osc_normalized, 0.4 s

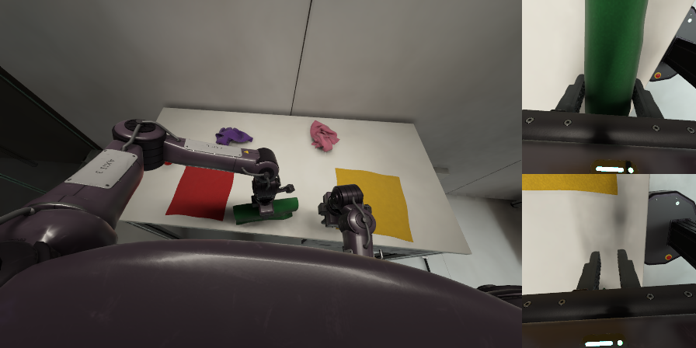R 340 -219 957, 0 0 -100, -100 0 0, 22. L 357 14 954, 0 0 -100, -97 -23 0, 57. Base. Head 5 60. Camera 121 5 1640, 50 4 -87, 9 -100 0

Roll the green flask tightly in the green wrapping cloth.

[0.000, 0.000, 0.000, 0.000, 0.000, 0.000, 0.60, 0.080, 0.159, 0.102, -0.002, 0.000, 0.369, 0.06, 0.000, 0.000, 0.000, 0.000, 0.000]
